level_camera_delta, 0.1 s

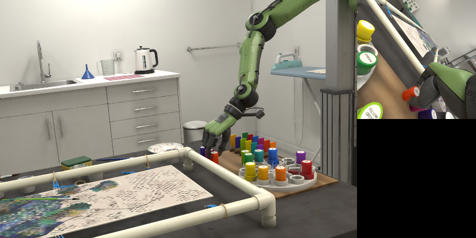R 89 396 1289, -23 96 16, -82 -10 -57, 15, tips 15 25 125, 15 66 126, 7 44 74, -10 40 66. Base. Camera 450, -2 21 98, 100 7 0

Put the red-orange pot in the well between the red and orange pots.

R500490499501498502485t501510497i502489496m500500497r500500497 B500500500
